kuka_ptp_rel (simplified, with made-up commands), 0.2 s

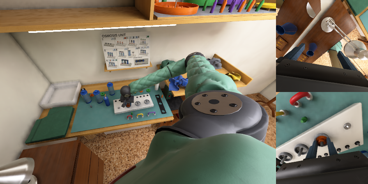R joints 61 65 -98 115 -127 68 -74, 598 -380 67, 11 -11 -99, 70 71 0, 31. L joints 26 105 -20 134 104 -85 37, 470 496 513, 0 0 -100, 0 -100 0, 110. Torso joints 916. Base. Head -43 46. Camera 118 -53 836, 50 -47 -73, -68 -73 0

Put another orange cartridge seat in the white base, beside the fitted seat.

R: PTP_REL {A1 1.27, A2 0.56, A3 0.26, A4 1.10, A5 1.12, A6 1.16, A7 -0.03}
R: GRIP(31.4)
L: PTP_REL {A1 0.03, A2 0.04, A3 -0.06, A4 0.02, A5 0.00, A6 0.05, A7 -0.01}
